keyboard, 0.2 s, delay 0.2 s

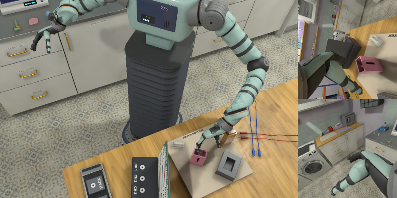R -437 781 813, -22 58 -78, -85 28 44, 81, tips 13 -10 103, 18 89 104, 3 90 105. L 276 1011 480, 4 91 -42, 99 3 17, 80, tips 13 7 104, 18 -85 106, 4 -85 106. Base. Camera 2040, 2 81 58, 100 -2 0

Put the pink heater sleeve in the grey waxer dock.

L> a5 f5 i1 e6 l1
